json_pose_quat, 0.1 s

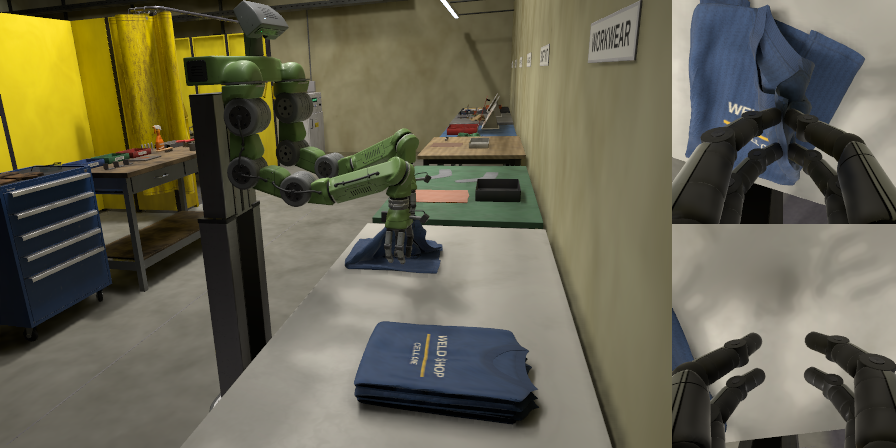R 533 -192 925, 0 0 -100, -16 -99 0, 37, tips 19 -27 147, 18 27 147, -18 27 147, -18 -27 147. L 512 96 973, 1 0 -100, 36 -93 0, 0, tips 18 7 148, 18 -9 148, -18 -7 148, -18 10 148. Base. Camera 764 -1614 1448, -27 92 -28, 96 27 -5
{"right": {"position": [0.533, -0.192, 0.925], "rotation": [0.001, 0.997, -0.080, 0.000], "gripper": 0.037, "thumb": [0.019, -0.027, 0.147], "index": [0.018, 0.027, 0.147], "middle": [-0.018, 0.027, 0.147], "ring": [-0.018, -0.027, 0.147]}, "left": {"position": [0.512, 0.096, 0.973], "rotation": [0.001, 0.984, 0.181, 0.003], "gripper": 0.000, "thumb": [0.018, 0.007, 0.148], "index": [0.018, -0.009, 0.148], "middle": [-0.018, -0.007, 0.148], "ring": [-0.018, 0.010, 0.148]}, "base": [0.000, 0.000, 0.000]}

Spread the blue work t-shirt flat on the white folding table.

{"right": {"position": [0.551, -0.151, 0.921], "rotation": [0.001, 0.998, -0.063, 0.000], "gripper": 0.038, "thumb": [0.019, -0.028, 0.147], "index": [0.018, 0.028, 0.146]}, "left": {"position": [0.498, 0.120, 0.981], "rotation": [0.000, 0.972, 0.236, -0.002], "thumb": [0.019, -0.022, 0.130], "index": [0.018, 0.031, 0.121], "middle": [-0.018, 0.032, 0.121], "ring": [-0.018, -0.029, 0.122]}}
